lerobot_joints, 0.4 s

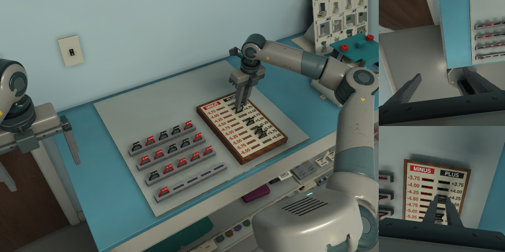R joints 112 52 -107 87 -77 91 -146, 644 -401 87, 0 0 -100, -1 -100 0, 23. L joints 151 45 -122 97 -49 101 -136, 502 318 328, 0 0 -100, 0 -100 0, 128. Torso joints 617. Base. Camera 21 271 917, 55 -38 -74, -52 -85 5
{"right_j1.pos": 112.1, "right_j2.pos": 51.9, "right_j3.pos": -107.1, "right_j4.pos": 86.9, "right_j5.pos": -76.8, "right_j6.pos": 91.4, "right_j7.pos": -146.4, "right_grip.pos": 18, "left_j1.pos": 150.6, "left_j2.pos": 45.3, "left_j3.pos": -122.2, "left_j4.pos": 96.8, "left_j5.pos": -49.4, "left_j6.pos": 100.9, "left_j7.pos": -136.5, "left_grip.pos": 100, "t1.pos": 617.3, "forward.pos": 0.0, "left.pos": 0.0, "turn_left.pos": 0.0}

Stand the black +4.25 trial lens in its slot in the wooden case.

{"right_j1.pos": 110.6, "right_j2.pos": 52.2, "right_j3.pos": -107.2, "right_j4.pos": 87.6, "right_j5.pos": -77.7, "right_j6.pos": 89.9, "right_j7.pos": -146.0, "right_grip.pos": 0, "left_j1.pos": 150.6, "left_j2.pos": 45.3, "left_j3.pos": -122.2, "left_j4.pos": 96.8, "left_j5.pos": -49.4, "left_j6.pos": 100.9, "left_j7.pos": -136.5, "left_grip.pos": 100, "t1.pos": 617.3, "forward.pos": -0.1, "left.pos": 0.0, "turn_left.pos": 0.0}
